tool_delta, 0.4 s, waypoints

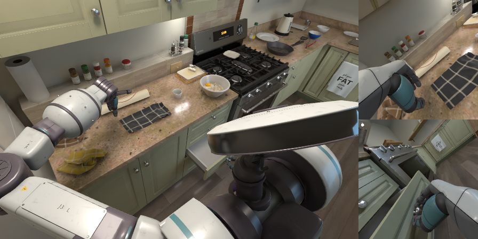R 466 1296 846, -61 25 75, 77 -1 63, 22, tips 22 36 152, 31 77 154, 6 79 154. L -322 697 754, -1 100 1, 44 1 -90, 34, tips 21 -31 154, 30 -85 154, 6 -85 154. Base. Camera 1796, 3 71 71, 100 -4 0

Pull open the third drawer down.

R497499488501500500485t503531488i499480493m501490496 L500500500500500500501t500500500i500500500m500500500 B500500500
